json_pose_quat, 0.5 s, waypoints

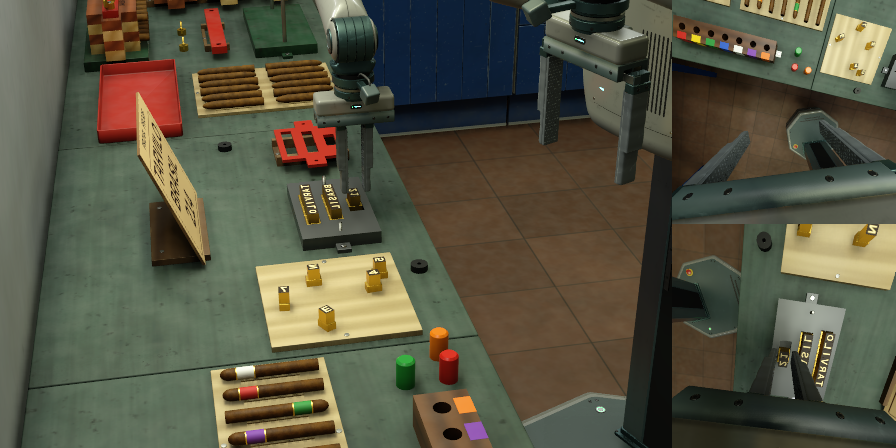R 469 -289 63, 0 0 -100, 93 -36 0, 26. L 459 248 325, 0 0 -100, 0 -100 0, 128. Base. Camera 1361 1184 921, -44 -76 -48, -86 51 -3
{"right": {"position": [0.469, -0.289, 0.063], "rotation": [0.000, -0.826, -0.564, -0.003], "gripper": 0.026}, "left": {"position": [0.459, 0.248, 0.325], "rotation": [0.000, 1.000, 0.000, -0.001], "gripper": 0.128}, "base": [0.000, 0.000, 0.000]}

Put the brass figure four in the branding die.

{"right": {"position": [0.556, -0.110, 0.087], "rotation": [-0.001, -0.806, -0.592, -0.002]}, "left": {"position": [0.460, 0.249, 0.325]}}
